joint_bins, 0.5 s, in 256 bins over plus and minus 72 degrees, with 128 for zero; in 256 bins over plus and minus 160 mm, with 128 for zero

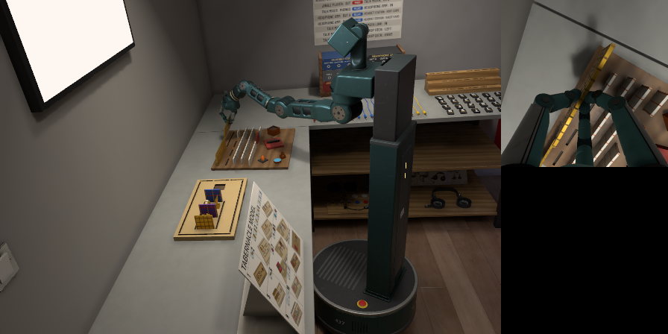R joints 10 74 37 25 -61 140, 797 -89 120, 30 -5 -95, -87 -42 -26, 2, tips 0 -14 153, 5 3 151, -6 4 153. Torso joints 484. Base. Camera -585 1521 992, 54 -69 -48, -82 -57 -11

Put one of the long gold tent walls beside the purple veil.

127 140 122 148 96 96 0 128 128 128 128 128 128 128 128 128 128 128 128 128
